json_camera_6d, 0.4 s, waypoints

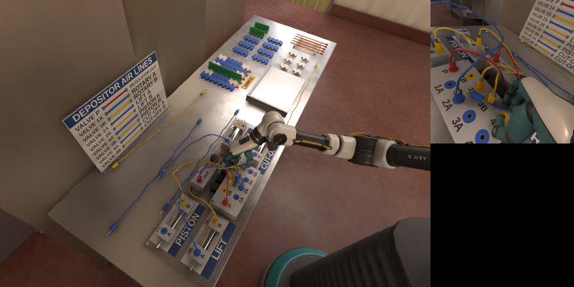R 83 95 927, -8 82 56, -100 -6 -5, 11, tips 18 29 106, 18 66 108, 6 43 74, -10 41 66, -21 39 60. Base. Camera 1688, 7 -58 -81
{"arm": {"position": [0.083, 0.095, 0.927], "rotation": [0.006, 0.565, -0.825, -0.997, -0.060, -0.048], "gripper": 0.011, "thumb": [0.018, 0.029, 0.106], "index": [0.018, 0.066, 0.108], "middle": [0.006, 0.043, 0.074], "ring": [-0.010, 0.041, 0.066], "little": [-0.021, 0.039, 0.060]}, "base": [0.000, 0.000, 0.000]}

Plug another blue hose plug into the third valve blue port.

{"arm": {"position": [0.083, 0.095, 0.927], "rotation": [0.005, 0.563, -0.826, -0.997, -0.059, -0.047], "gripper": 0.004, "thumb": [0.018, 0.034, 0.106], "index": [0.018, 0.061, 0.108], "middle": [0.006, 0.044, 0.074], "ring": [-0.010, 0.041, 0.066], "little": [-0.021, 0.038, 0.059]}, "base": [0.000, 0.000, 0.000]}
